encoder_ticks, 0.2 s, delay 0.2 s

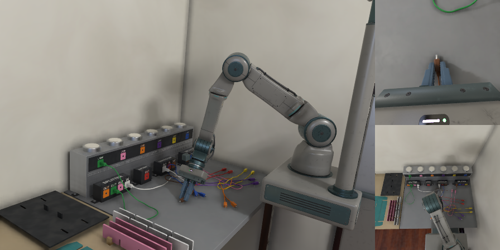R joints -28 52 -11 118 95 36 -158, 464 250 17, 2 51 -86, 100 -2 0, 12. Torso joints 586. Camera -154 1229 573, 53 -82 -22, -83 -55 8
1728,2638,1925,3390,3129,2462,251,12,586

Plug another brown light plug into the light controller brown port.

1739,2536,1907,3450,3141,2436,340,0,586
